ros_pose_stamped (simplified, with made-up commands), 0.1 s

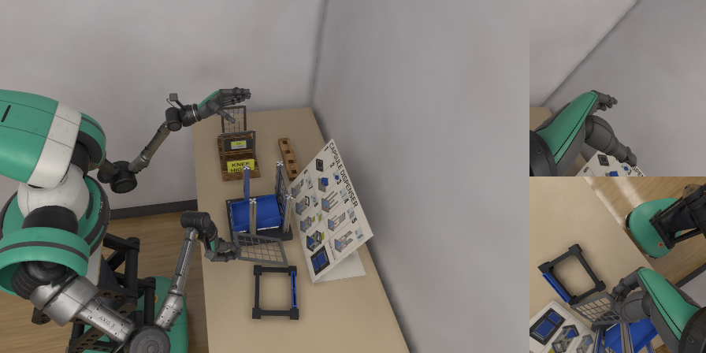R 474 -83 150, 82 14 -55, -54 -13 -83, 0, tips 16 40 123, 24 53 125, 6 52 125, -10 42 56, -22 42 51. L 537 277 436, 84 -54 3, -51 -81 -28, 96, tips 15 12 123, 21 -106 124, 4 -106 125, -13 -107 122, -28 -104 102. Base. Camera 424 -699 1209, 14 65 -75, 98 -18 3
right_pose: {position: {x: 0.4740, y: -0.0830, z: 0.1501}, orientation: {x: -0.684, y: 0.554, z: -0.312, w: 0.357}}
right_gripper: {position: 0.0000}
right_thumb: {thumb_x: 0.0157, thumb_y: 0.0404, thumb_z: 0.1234}
right_index: {index_x: 0.0236, index_y: 0.0527, index_z: 0.1247}
right_middle: {middle_x: 0.0064, middle_y: 0.0518, middle_z: 0.1253}
right_ring: {ring_x: -0.0103, ring_y: 0.0421, ring_z: 0.0559}
right_little: {little_x: -0.0219, little_y: 0.0416, little_z: 0.0506}
left_pose: {position: {x: 0.5371, y: 0.2772, z: 0.4358}, orientation: {x: 0.635, y: -0.289, z: 0.709, w: 0.102}}
left_gripper: {position: 0.0960}
left_thumb: {thumb_x: 0.0150, thumb_y: 0.0120, thumb_z: 0.1231}
left_index: {index_x: 0.0211, index_y: -0.1056, index_z: 0.1242}
left_middle: {middle_x: 0.0040, middle_y: -0.1062, middle_z: 0.1253}
left_ring: {ring_x: -0.0126, ring_y: -0.1069, ring_z: 0.1215}
left_little: {little_x: -0.0281, little_y: -0.1044, little_z: 0.1022}
base: {forward: 0.0000, left: 0.0000, turn_left: 0.000}

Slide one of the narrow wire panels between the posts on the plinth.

right_pose: {position: {x: 0.4889, y: -0.0838, z: 0.1738}, orientation: {x: -0.664, y: 0.603, z: -0.296, w: 0.328}}
right_thumb: {thumb_x: 0.0246, thumb_y: 0.0894, thumb_z: 0.0855}
right_index: {index_x: 0.0169, index_y: 0.0270, index_z: 0.1093}
right_middle: {middle_x: 0.0029, middle_y: 0.0251, middle_z: 0.1062}
right_ring: {ring_x: -0.0105, ring_y: 0.0423, ring_z: 0.0558}
right_little: {little_x: -0.0212, little_y: 0.0408, little_z: 0.0509}
left_pose: {position: {x: 0.5372, y: 0.2774, z: 0.4357}, orientation: {x: 0.635, y: -0.289, z: 0.709, w: 0.102}}
base: {forward: 0.0000, left: -0.0001, turn_left: 0.000}
